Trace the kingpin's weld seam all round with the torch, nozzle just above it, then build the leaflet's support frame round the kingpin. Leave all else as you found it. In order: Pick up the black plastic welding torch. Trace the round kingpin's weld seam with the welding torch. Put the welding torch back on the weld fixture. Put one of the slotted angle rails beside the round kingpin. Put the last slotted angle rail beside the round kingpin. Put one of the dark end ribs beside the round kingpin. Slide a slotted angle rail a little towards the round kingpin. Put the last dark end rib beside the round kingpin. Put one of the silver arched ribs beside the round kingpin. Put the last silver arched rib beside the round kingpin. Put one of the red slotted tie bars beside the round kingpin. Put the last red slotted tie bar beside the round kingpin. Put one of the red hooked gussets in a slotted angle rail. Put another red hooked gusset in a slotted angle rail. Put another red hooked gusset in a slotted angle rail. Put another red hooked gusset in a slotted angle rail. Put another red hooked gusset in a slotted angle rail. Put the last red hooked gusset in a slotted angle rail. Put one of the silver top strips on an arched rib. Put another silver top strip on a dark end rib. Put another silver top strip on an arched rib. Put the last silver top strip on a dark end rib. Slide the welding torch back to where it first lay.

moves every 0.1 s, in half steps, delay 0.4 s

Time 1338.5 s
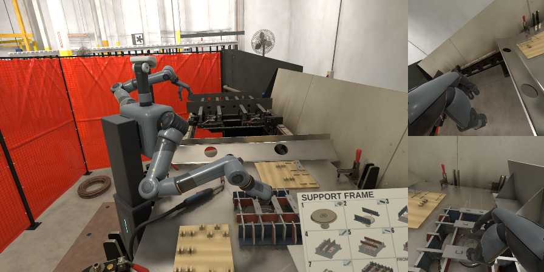C520 R557647453509589546596505472020t516521623i526571625m506544575r487540566e444630449 L464574656500600500408500461045t517484623i526422625m506423625r485422621e355552635

R569500585
R572500586499504498500
R572500586500504497500
R571500587500506497500
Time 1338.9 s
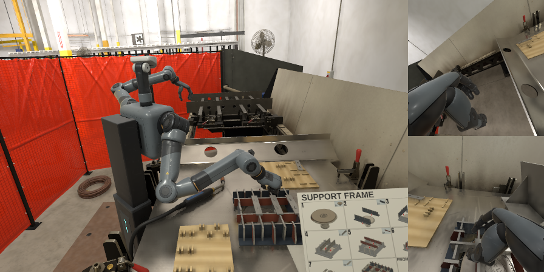C520 R572648472510588546595506470020t516521623i526571625m506544575r487540567e459636452 L464574656500600500408500461045t517484623i526422625m506423625r485422621e355552635

R569500585
R569500585502504499500
R568500584502504499500
R569500585500504497500
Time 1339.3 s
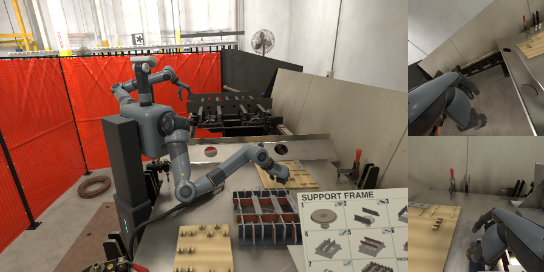C520 R588648490512588546594505467020t516521623i526571625m506544575r487540567e477640458 L464574656500600500408500461045t517484623i526422625m506423625r485422621e355552634

R571500587500504497500e572486554
R569500585502506499500
R569500585
R569500585500504497500
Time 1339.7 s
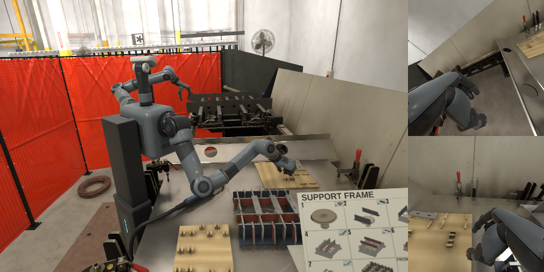C520 R603648508514587547593505463020t516521623i526571625m506544575r487540567e494641469 L464574656500600500408500461045t517484623i526422625m506423625r485422621e355552634

R569500585500504497500
R569502588500506497500
R568504587500506497500
R563514581503506497500
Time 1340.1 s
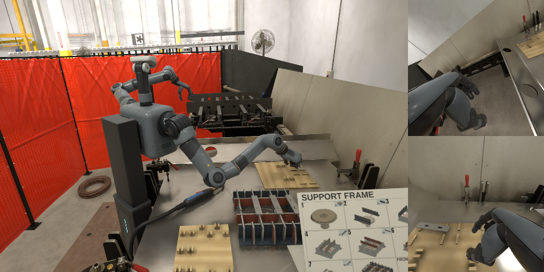C520 R618649527515587547592505460020t516521623i526571625m506544575r487540567e509637483 L464574656500600500408500461045t517484623i526422625m506423625r485422621e355552634

R549534561
R533548543
R515550521499500498500
R504540507
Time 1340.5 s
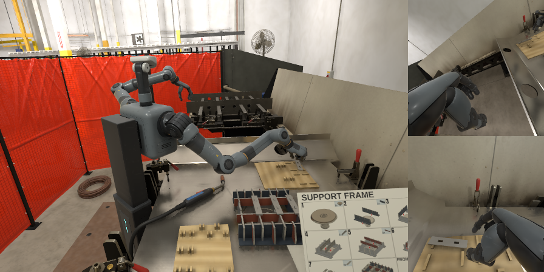C520 R633649545518587546590504457020t516521623i526571625m506544575r487540567e521629499 L464574656500600500408500461045t517484623i526422625m506423625r485422621e355552634

R500524500
R500508500
hold
hold
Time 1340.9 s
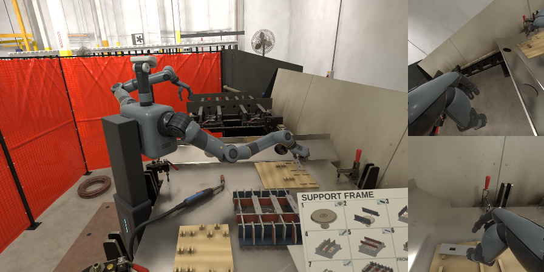C520 R641658555519586547589504455020t516521623i526571625m506544575r487540567e526622510 L464574656500600500408500461045t517484623i526422625m506423625r485422621e355552634

hold
R501512510
R502522521
R505530530500502500500
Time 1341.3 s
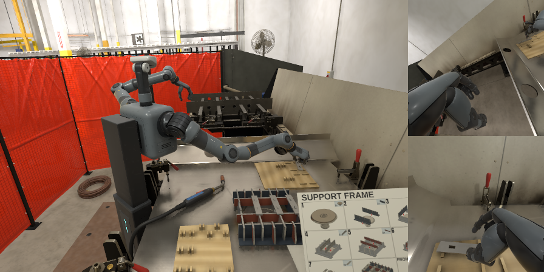C520 R641661555520586547589504455020t516521623i526571625m506544575r487540567e526622511 L464574656500600500408500461045t517484623i526422625m506423625r485422621e355552635

R506536529
R504534520
R501526507
R500524500
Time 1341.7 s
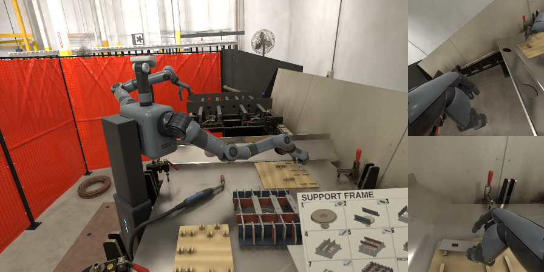C520 R642664558519586547589504455020t516521623i526571625m506544575r487540567e526621513 L464574656500600500408500461045t517484623i526422625m506423625r485422621e355552635

R499520498
R500512500
R500506500
hold
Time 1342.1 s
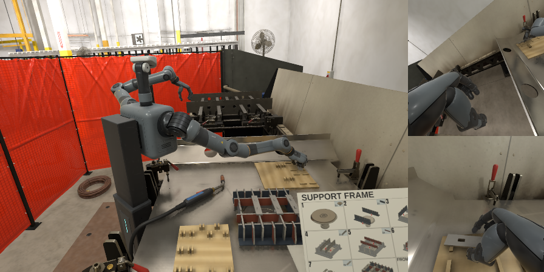C520 R642671561520586547589504454020t516521623i526571625m506544575r487540567e527618518 L464574657500600500408500461045t517484623i526422625m506423625r485422621e355552634

R500506500
Rt500500501
Rt499499501
Rt499504500i500496500
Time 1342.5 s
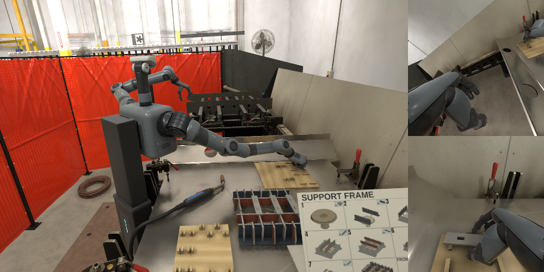C520 R642673561520586547589504454020t517521623i526571625m506544575r487540567e527616519 L464574656500600500408500461045t517484623i526422625m506423625r485422621e355552635

Rt499505500
Rt499505500
Rt499505500i500496500
Rt499504500
Rt498504500i499496501
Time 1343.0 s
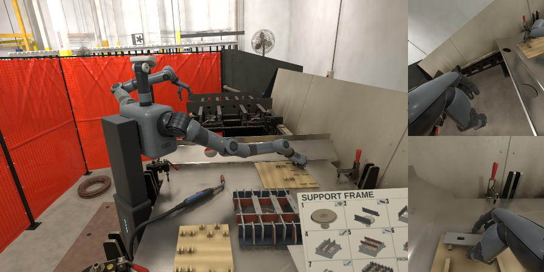C520 R642673561520586547589505454019t518522624i526571625m506544575r487540567e527617519 L464574656500600500408500461045t517484623i526422625m506423625r485422621e355552635

Rt499505499i500495499
Rt500516495i499485495m500500497r500500498
Rt501525490i498476489r500500497
Rt502527490i498475489m500500497
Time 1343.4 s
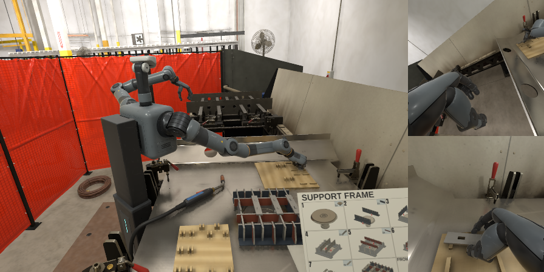C520 R642673561520586547589505454012t519526624i525567625m506544575r487540567e527617519 L464574656500600500408500461045t517484623i526422625m506423625r485422621e355552634

Rt502528490i498474489m500500497r500500497
Rm500500497r500500497
R502496499t504527490i498474489m500500497
R500482500t505527490m500500497r500500497
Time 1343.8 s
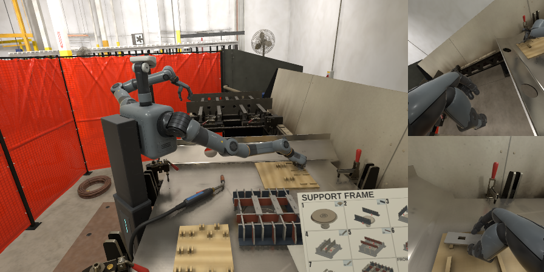C520 R642673561520586547589505454009t517529623i525564624m506544572r487540564e527617519 L464574656500600500408500461045t517484623i526422625m506423625r485422621e355552634

R502458499
R500434500t507519494i498481493m500500497r500501497
R499422498t507516496i498484495m500500497r500501497
R497420497t507519494i498481493e506498482
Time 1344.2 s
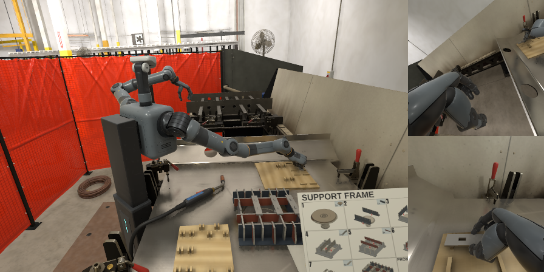C520 R642672561519586547589505454008t514530623i525564624m506544569r487540561e527617519 L464574656500600500408500461045t517484623i526422625m506423625r485422621e355552634

R489430483t506522493i498478492m500501498r500501499
R474448459501498502500t506525491i498476490
R459468433t506527490i498473488r500502499
R448488416501496502500
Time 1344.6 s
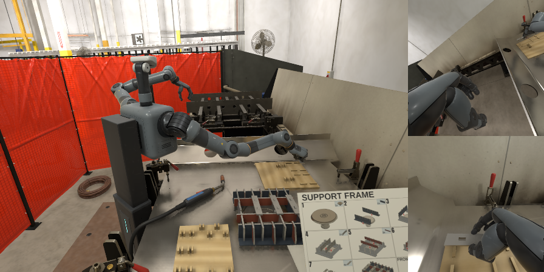C520 R642658561520586547589504454009t516529623i525565625m506544565r487541558e527618516 L464574656500600500408500461045t517484623i526422625m506423625r485422621e355552635

R440498407501496502500
R439502405501494502500
R441502408500494503500e451536421
R441502406500496503500e448528423
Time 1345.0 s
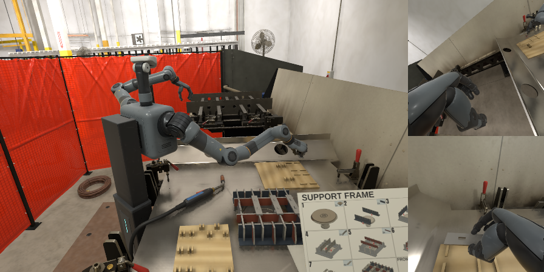C520 R636648551519586547589504455009t516529623i525564625m506545564r486543557e525624507 L464574657500600500408500461045t517484623i526422625m506423625r485422621e355552635

R441502406500496503500e445524429
R440502407501494504500
R439502405t508528490
R441500406501496502500
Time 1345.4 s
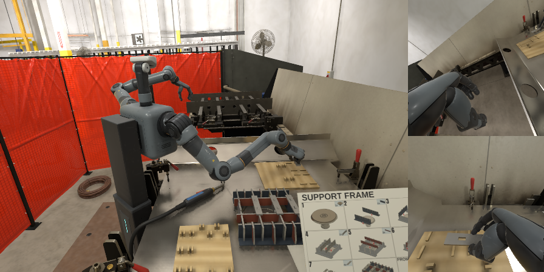C520 R623648532517586547591505459009t516529623i525564625m506545564r486543556e514635490 L464574656500600500408500461045t517484623i526422625m506423625r485422621e355552635

R441502406501496502500
R440502407501496502500
R440502407500496503500
R440502407500494503500
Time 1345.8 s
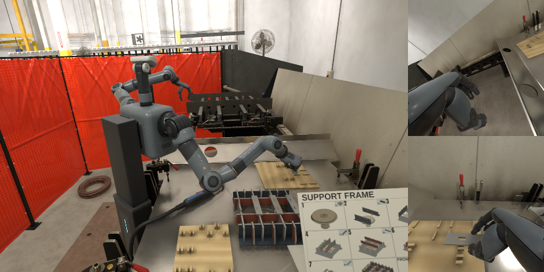C520 R610648512515587548592506461009t517529623i525564625m506545564r486543556e502639475 L464574656500600500408500461045t517484623i526422625m506423625r485422621e355552635

R440502407e435490450
R441502406501496502500e436486455
R441500408501496502500
R440500407501494502500
